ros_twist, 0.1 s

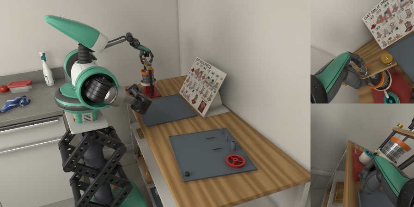R 377 340 22, 8 35 -93, 47 81 35, 0, tips 21 43 81, 18 43 123, 6 44 74, -10 40 66, -23 39 60. L 533 412 256, 0 0 -100, -100 9 0, 44, tips 15 -17 125, 24 -76 125, 6 -76 125, -10 -40 66, -21 -39 59. Base. Camera -142 -1303 816, 34 83 -44, 90 -42 -8

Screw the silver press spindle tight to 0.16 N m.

right_twist: {linear: {x: 0.000, y: 0.000, z: 0.000}, angular: {x: 0.00, y: 0.00, z: 0.00}}
right_gripper: {position: 0.000}
right_thumb: {thumb_x: 0.000, thumb_y: 0.000, thumb_z: 0.000}
right_index: {index_x: 0.000, index_y: 0.000, index_z: 0.000}
right_middle: {middle_x: 0.000, middle_y: 0.000, middle_z: 0.000}
right_ring: {ring_x: 0.000, ring_y: 0.000, ring_z: 0.000}
right_little: {little_x: 0.000, little_y: 0.000, little_z: 0.000}
left_twist: {linear: {x: 0.000, y: 0.000, z: 0.000}, angular: {x: 0.00, y: 0.00, z: 0.00}}
left_gripper: {position: 0.038}
left_thumb: {thumb_x: -0.007, thumb_y: -0.053, thumb_z: 0.008}
left_index: {index_x: 0.000, index_y: 0.040, index_z: 0.000}
left_middle: {middle_x: 0.005, middle_y: 0.035, middle_z: 0.005}
left_ring: {ring_x: 0.000, ring_y: 0.000, ring_z: 0.000}
left_little: {little_x: 0.000, little_y: 0.000, little_z: 0.000}
cmd_vel: {linear: {x: 0.000, y: 0.000}, angular: {z: 0.00}}
